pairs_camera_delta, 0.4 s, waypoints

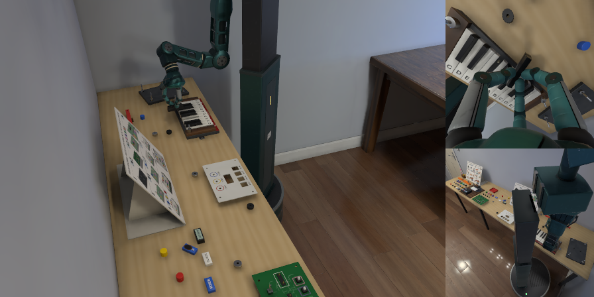R -222 -208 1790, -3 84 54, -56 -46 69, 10, tips 0 -17 152, 10 6 150, -10 6 150. Base. Camera 954, -3 -82 -58

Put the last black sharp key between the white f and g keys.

position x=+66 y=+32 z=+4 rotation rx=+1.6 ry=+15.3 rz=+5.1 grip=-10 thumb thumb_x=+0 thumb_y=+8 thumb_z=-4 index index_x=-6 index_y=-4 index_z=-4 middle middle_x=+7 middle_y=-4 middle_z=-4 | base forward=+0 left=+0 turn_left=+0.0
